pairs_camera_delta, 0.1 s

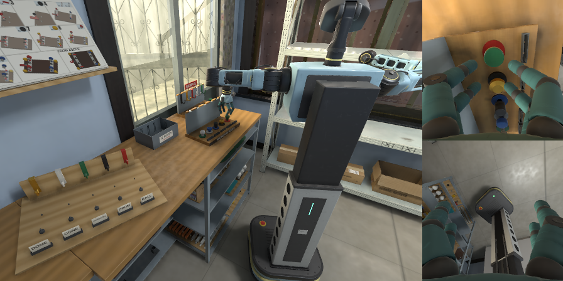R 821 -250 1199, 0 86 52, 67 39 -64, 112, tips 19 -66 131, 19 66 131, -19 66 131, -19 -66 131. L 102 -196 1440, -1 85 52, 71 37 -60, 42, tips 19 29 131, 19 -29 131, -19 -26 131, -19 26 131. Base. Camera 676, 0 -86 -52

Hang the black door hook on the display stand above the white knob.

R: position x=+0 y=+0 z=+0 rotation rx=+0.0 ry=+0.0 rz=+0.1 index index_x=+0 index_y=+0 index_z=+0 middle middle_x=+0 middle_y=+0 middle_z=+0 ring ring_x=+0 ring_y=+0 ring_z=+0 | L: position x=-5 y=-35 z=-22 rotation rx=+0.0 ry=-16.5 rz=-10.0 grip=-2 thumb thumb_x=+0 thumb_y=-1 thumb_z=+0 index index_x=+0 index_y=+1 index_z=+0 middle middle_x=+0 middle_y=-1 middle_z=+0 ring ring_x=+0 ring_y=+1 ring_z=+0 | base forward=+0 left=+0 turn_left=+0.0
